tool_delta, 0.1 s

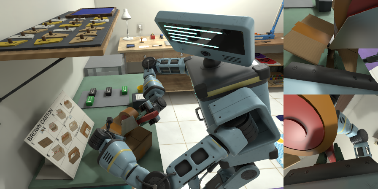R -24 533 656, -45 -20 -87, 52 73 -44, 22. L -132 683 704, 32 66 68, 90 1 -43, 20. Base. Camera 802, -2 51 86, 100 4 0

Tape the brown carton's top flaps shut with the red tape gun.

R490529504498500494478 L493500504499499500500 B500500500
